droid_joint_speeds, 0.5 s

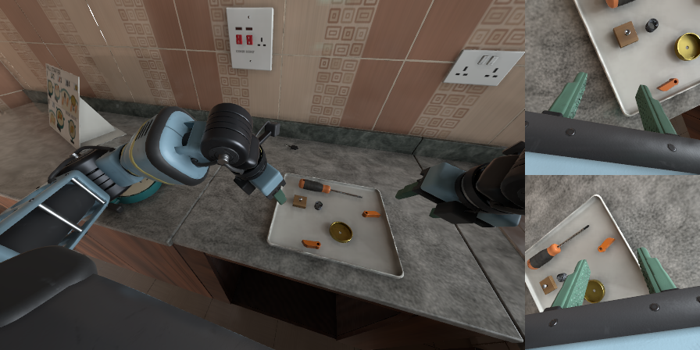R joints 94 48 -51 125 -119 102 81, 510 -225 147, 51 3 -86, -28 -94 -20, 61. L joints 100 36 -63 124 -112 94 47, 472 90 123, 38 -25 -89, -55 -83 0, 63. Torso joints 413. Base. Head 17 43. Camera 190 25 444, 70 22 -68, 30 -95 0

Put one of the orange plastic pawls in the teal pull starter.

[-0.11, 0.07, 0.15, 0.01, -0.02, 0.06, 0.61, 0.71, -0.08, -0.28, -0.10, -0.09, 0.03, -0.22, -0.50, 0.66, 0.000, 0.000, 0.000, 0.000, 0.00, 0.00]
